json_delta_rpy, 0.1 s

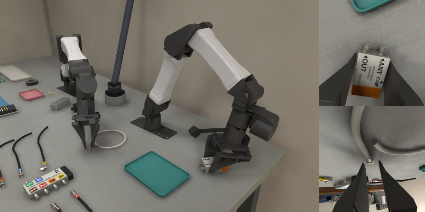R 315 244 20, 39 47 -80, -77 64 0, 23. L 134 596 16, 18 -15 -97, -62 -78 0, 50. Camera 690 890 495, -68 -60 -42, -66 75 0

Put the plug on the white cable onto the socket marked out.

{"left": {"grip": 0.46}}
